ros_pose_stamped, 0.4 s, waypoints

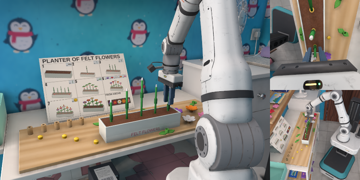R 105 -460 121, 0 0 -100, 42 -91 0, 24. Base. Camera 269 420 454, -2 -95 -31, -100 2 1
pose: {position: {x: 0.1054, y: -0.4597, z: 0.1211}, orientation: {x: 0.977, y: 0.215, z: 0.000, w: 0.002}}
gripper: {position: 0.0238}
base: {forward: 0.0000, left: 0.0000, turn_left: 0.000}

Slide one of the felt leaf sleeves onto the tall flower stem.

pose: {position: {x: 0.1053, y: -0.4598, z: 0.1420}, orientation: {x: 0.977, y: 0.215, z: 0.000, w: 0.002}}
gripper: {position: 0.0278}
